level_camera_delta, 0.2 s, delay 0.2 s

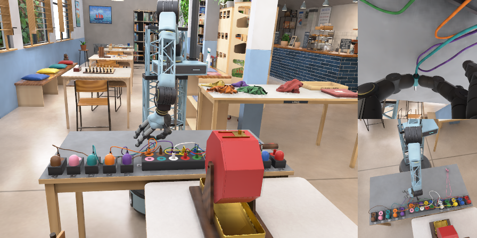R -103 551 1367, -20 92 34, -92 -5 -40, 6, tips 0 -18 158, 30 99 175, 0 11 160, -30 94 176. Base. Camera 614, 1 31 95, 100 -4 0

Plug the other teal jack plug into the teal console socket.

R517496515497536497494t500505497i500496502m500491495r500500500 B500500500
